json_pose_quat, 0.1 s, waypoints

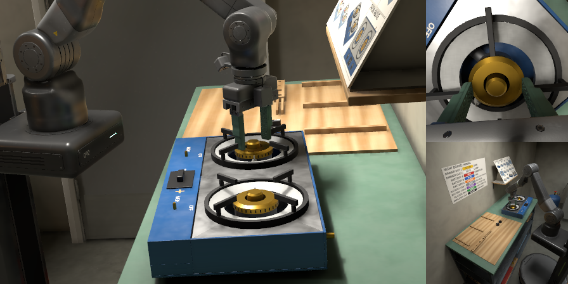R 597 -111 927, -1 0 -100, 45 89 -1, 64. Base. Camera 1037 -1394 1416, -36 87 -34, 93 35 -8
{"arm": {"position": [0.597, -0.111, 0.927], "rotation": [0.003, -0.233, -0.972, 0.002], "gripper": 0.064}, "base": [0.000, 0.000, 0.000]}

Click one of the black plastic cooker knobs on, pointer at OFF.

{"arm": {"position": [0.597, -0.110, 0.940], "rotation": [0.003, -0.234, -0.972, 0.003]}}
